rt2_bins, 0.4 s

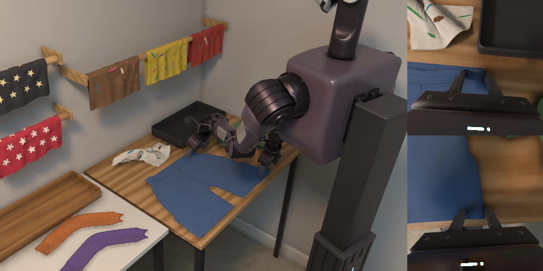R 361 -98 816, 16 6 -98, 31 -95 0, 46. L 640 86 817, 40 14 -90, 31 -95 -1, 47. Base. Camera -539 861 1822, 68 -49 -54, -57 -82 3

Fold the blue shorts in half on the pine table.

0 126 130 127 127 127 126 171 127 130 127 129 128 128 168 128 128 128
